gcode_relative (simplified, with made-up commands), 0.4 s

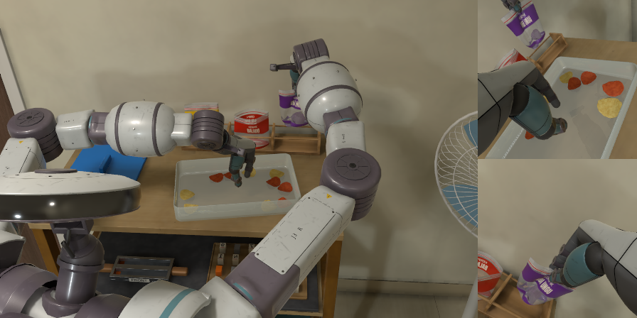R 1091 -107 230, 26 9 -96, 91 31 27, 0, tips 21 48 155, 30 66 156, 5 62 154. L 795 -31 76, 2 0 -100, -99 16 -2, 13, tips 22 -35 153, 23 -82 155, 9 -54 93. Camera -256 -485 947, 75 33 -58, 38 -93 -4

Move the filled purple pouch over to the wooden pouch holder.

T1 G91 G1 X-0.8 Y-1.2 Z-34.3 A-0.1 B-0.1 C-0.1 S0.6
T2 G91 G1 X0.0 Y-0.1 Z0.0 A0.0 B0.0 C0.0 S12.2
